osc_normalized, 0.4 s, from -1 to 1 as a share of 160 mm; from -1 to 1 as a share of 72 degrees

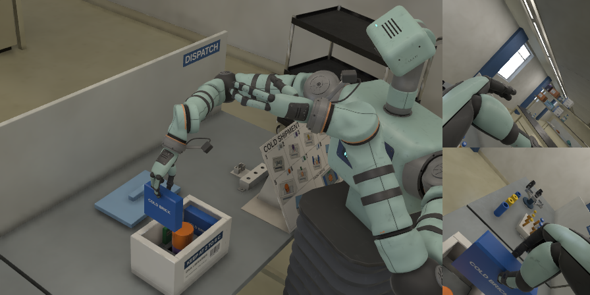R 508 -228 1133, 0 0 -100, 90 43 0, 15, tips 13 18 105, 13 53 105, 6 38 52. L 445 63 1578, 23 -97 8, -97 -24 -9, 81, tips 13 10 103, 18 -89 104, 3 -89 105. Base. Camera 943 864 2036, -40 -74 -54, -90 44 7

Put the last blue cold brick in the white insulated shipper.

[0.048, 0.161, -0.169, -0.003, -0.003, 0.017, 0.99, 0.000, 0.000, 0.000, 0.000, 0.000, 0.000, 0.000, 0.000, 0.000, 0.001, 0.003, 0.000, 0.000, 0.000, 0.000, -1.00, 0.000, 0.000, 0.000, 0.000, 0.000, 0.000, 0.000, 0.000, 0.000, 0.000, 0.000, 0.000]
